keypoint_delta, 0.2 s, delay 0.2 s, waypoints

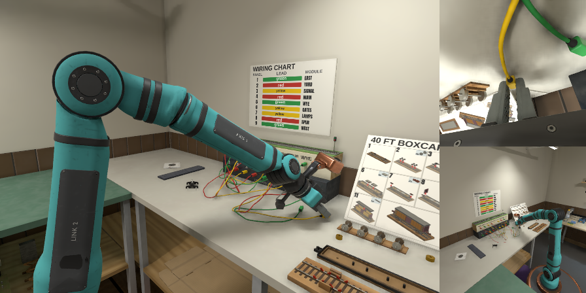R 342 391 772, 69 71 16, -23 0 97, 11. Camera 417, 0 21 98, 100 0 0

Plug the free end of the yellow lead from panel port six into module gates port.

R502431527486501554481501529
